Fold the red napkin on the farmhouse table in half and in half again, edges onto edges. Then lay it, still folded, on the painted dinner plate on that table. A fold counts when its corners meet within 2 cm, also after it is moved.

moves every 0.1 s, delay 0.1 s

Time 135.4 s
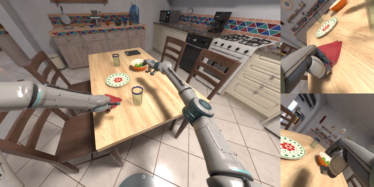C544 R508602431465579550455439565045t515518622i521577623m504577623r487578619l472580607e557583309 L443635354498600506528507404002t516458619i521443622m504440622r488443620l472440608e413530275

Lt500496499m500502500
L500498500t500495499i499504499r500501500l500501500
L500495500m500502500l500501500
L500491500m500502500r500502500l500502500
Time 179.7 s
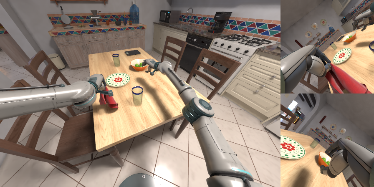C544 R508602431465579550454439565045t515518622i521577623m504577623r487578619l472580607e557582309 L446588352494591542514542410000t516453618i521440622m504444621r488446620l472444607e396528247

L506501483483500498500e496504499
L505502485484500498500e496504501
L503504487486499498500e496506506
L503510492489499499500e494509510
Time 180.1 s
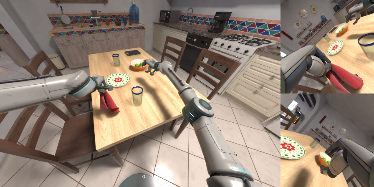C544 R508602431465579550455439565045t515518622i521577623m504577623r487578619l472580607e557582309 L448589345497598519516519403000t516453618i521440622m504444621r488446620l472444607e394531248

L502515498492500499500e494512513
L500518504495500499500e494513514
L499520507e495513515
L499520511499500500500e499509515
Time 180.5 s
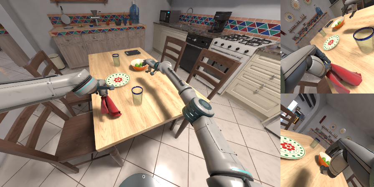C544 R508602431465579550455439565045t515518622i521577623m504577623r487578619l472580607e557582309 L448596345498599511516511402000t516453618i521440622m504444621r488446620l472444607e391536254

L499519514
L499518517
L498518519
L498518519
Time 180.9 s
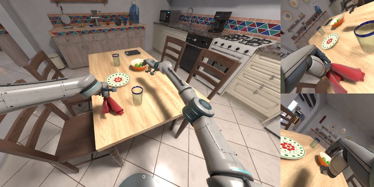C544 R508602431465579550455439565045t515518622i521577623m504577623r487578619l472580607e557582309 L448604352498599510516510402000t516453618i521440622m504444621r488446620l472444607e393537261

L498518519
L498517520
L498516521e509502516
L497515521e509502516
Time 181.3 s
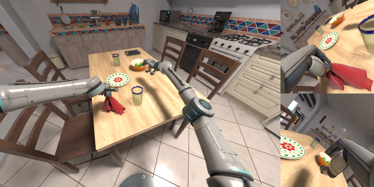C544 R508602431465579550455439565045t515518622i521577623m504577623r487578619l472580607e557582309 L447611360498599510516510402000t516453618i521440622m504444621r488446620l472444607e395539266

L497514521501500500500
L497514521502500500500
L497514522
L497514522502500500500
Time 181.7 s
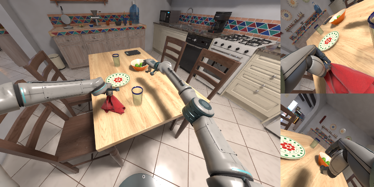C544 R508602431465579550455439565045t515518622i521577623m504577623r487578619l472580607e557582309 L445619370498599511516512402000t516453618i521440622m504444621r488446620l472444607e400542275

L497513522
L496512522
L497511522502500500500
L497509521
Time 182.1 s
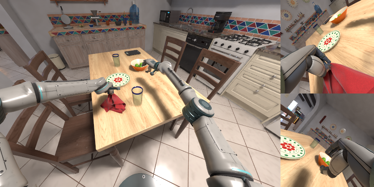C544 R508602431465579550455439565045t515518622i521577623m504577623r487578619l472580607e557582309 L444624380498599513515513402000t516453618i521440622m504444621r488446620l472444607e404546282

L497506521502500500500
L497505521503500501500
L497505521
L497504521502499500500
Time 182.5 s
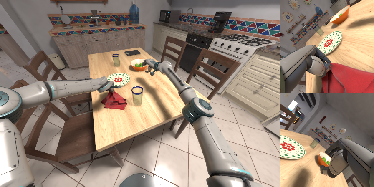C544 R508602431465579550455439565045t515518622i521577623m504577623r487578619l472580607e557582309 L443627390497599516515516403000t516453618i521440622m504444621r488446620l472444607e408550287

L497504521503500500500
L497504520503500500500
L497504519502500500500
L498503515
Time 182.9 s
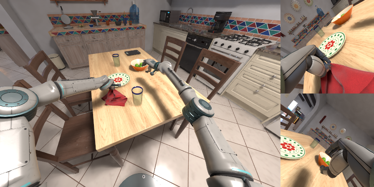C544 R508602431465579550455439565045t515518622i521577623m504577623r487578619l472580607e557582309 L441628398497598519515519403000t516453618i521440622m504444621r488446620l472444607e411554292

L499502510502500501500
L499501505
hold
hold
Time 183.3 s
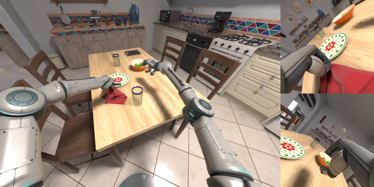C544 R508602431465579550455439565045t515518622i521577623m504577623r487578619l472580607e557582309 L441629401496598521515521403000t516453618i521440622m504444621r488446620l472444607e413555293

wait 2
L498501500499500499500
L497503500
L495504500498500500500
L493505500497500500500
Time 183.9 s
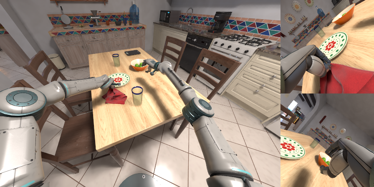C544 R508602431465579550455439565045t515518622i521577623m504577623r487578619l472580607e557582309 L440630401497598520515520403000t516453618i521440622m504444621r488446620l472444607e413556293

L492506500497500499500
L492507500497500499500
L493505501497500500500
L496503501
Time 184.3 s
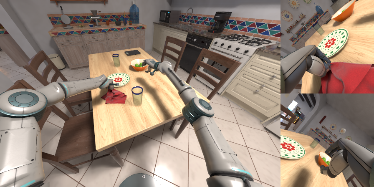C544 R508602431465579550455439565045t515518622i521577623m504577623r487578619l472580607e557582309 L437632401498599515516516402000t516453618i521440622m504444621r488446620l472444607e412557293

Lt501495498i500509498m501500500r500498500l500498500
L499500500t500506501i500502499m500496501r500494500l501495500
Lt499514504i500498501m500494502r500491500l500492501
Lt499514504i500496501m500494502
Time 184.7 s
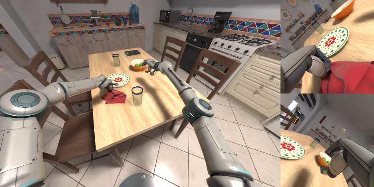C544 R508602431465579550455439565045t515518622i521577623m504577623r487578619l472580607e557582309 L436633401498599514515514402000t516456619i521442622m504442622r488443620l473441608e412558294

Ll499494500
hold
Lt500501500l500497500
Lt500504499i500496500m500496499r500495500l501496500
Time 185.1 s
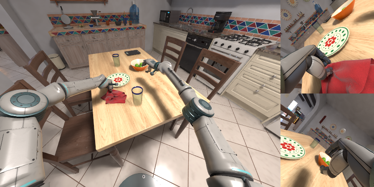C544 R508602431465579550455439565045t515518622i521577623m504577623r487578619l472580607e557582309 L436633401498599514515514402015t515468622i521437623m504437623r488437620l472434608e412558294

Lt500505499i500495500m500495499l500495500
Lt500504500m500496500
Ll500497500
Lt500505500i500495499m500495500r500495500l501496500
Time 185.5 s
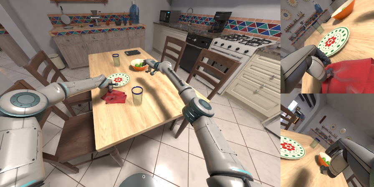C544 R508602431465579550455439565045t515518622i521577623m504577623r487578619l472580607e557582309 L436633401498599514515514402024t515471622i521433623m504433622r488433620l472430608e412558294

Lt500506500i500494500m500495500r500495500l501496500
Li500496500
hold
Lt501503500i500497500m500497500r500497500l500497500
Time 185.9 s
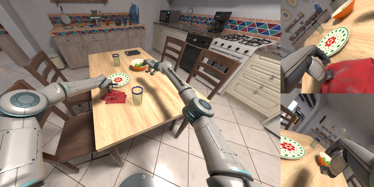C544 R508602431465579550455439565045t515518622i521577623m504577623r487578619l472580607e557582309 L436633401498599514515514402035t514477622i521428623m504428623r487428620l473426608e412558294

hold
Lt500502500
hold
hold
L500496500
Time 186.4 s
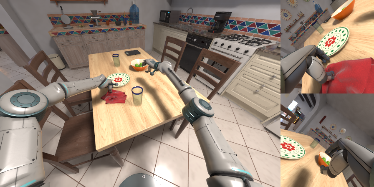C544 R508602431465579550455439565045t515518622i521577623m504577623r487578619l472580607e557582309 L436633401498599514515514402040t515479622i521425623m504425623r487425620l473423607e412558294

L500490500
L500483499
L501478499
L502477496499499500500
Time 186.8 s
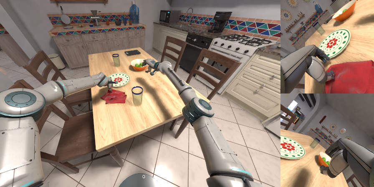C544 R508602431465579550455439565045t515518622i521577623m504577623r487578619l472580607e557582309 L436626401498599514516514402040t515480622i521425623m504425623r487425620l473423607e411555292

L505480491
L509487484499498500500
L512492477498497499500
L515496473497496499500
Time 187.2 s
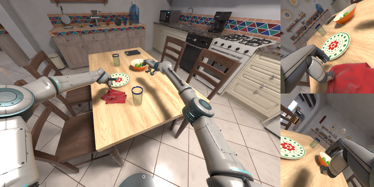C544 R508602431465579550455439565045t515518622i521577623m504577623r487578619l472580607e557582309 L440620394498599512519512403040t515480622i521425623m504425623r487425620l473423607e410549288

L516497472497496499500
L516497471497496500500
L516497471497496500500e497489490
L517497471497496499500
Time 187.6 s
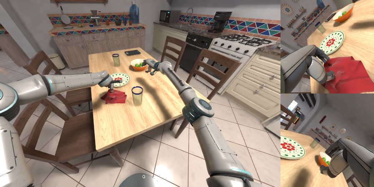C544 R508602431464579550455439565045t515518622i521577623m504577623r487578619l472580607e557582309 L447618382498600508525509404040t515480622i521425623m504425623r487425620l473423607e409543284

L516498471497496499500
L515497472497496500500
L515498473497496500500
L512498479
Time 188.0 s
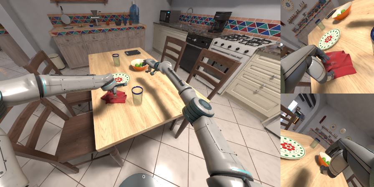C544 R508602431465579550455439565045t515518622i521577623m504577623r487578619l472580607e557582309 L453617369498600505531505405040t515480622i521425623m504425623r487425620l473423607e409538280

L507499486498498499500
L503500494
L501500499
hold
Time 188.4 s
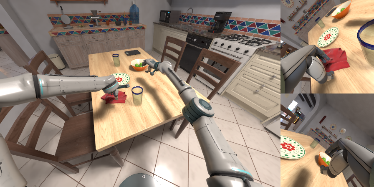C544 R508602431465579550455439565045t515518622i521577623m504577623r487578619l472580607e557582309 L455617365499600503533503406040t515480622i521425623m504425623r487425620l473423607e410536279

hold
L502503502500504500500t500495500i500507500m500505500r500506500l500505500
L505507504500509500500
L506511506500513500500t500495500m500505500l500505500
L508513508500516500500i499504500m500501500
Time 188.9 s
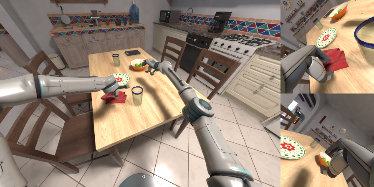C544 R508602431465579550455439565045t515518622i521577623m504577623r487578619l472580607e557582309 L457619367499600503524503403031t515476622i521431623m504429623r487430620l473428607e408539280

L509514509499517500500t501491498i499505499m500502499
L508514509499517500500t500499500i500499500m500501500
L508514508500517500500
L508514508500517500500i500497500
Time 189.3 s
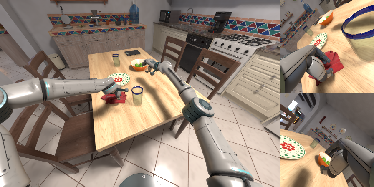C544 R508602431465579550455439565045t515518622i521577623m504577623r487578619l472580607e557582309 L460625370499600502499502400024t515471621i521433623m504431623r487431620l473429607e407544284

L508513507499515500500
L506513506499512499500
L504511504500507499500
L501510501
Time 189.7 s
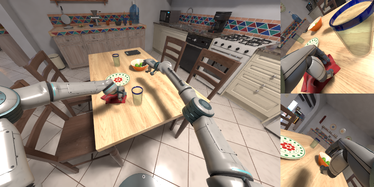C544 R508602431465579550455439565045t515518622i521577623m504577623r487578619l472580607e557582309 L464631373500600500478500402027t515473622i521432623m504431623r487431620l473429607e407550286

L500510500
L500510499
L500508500
L500506500
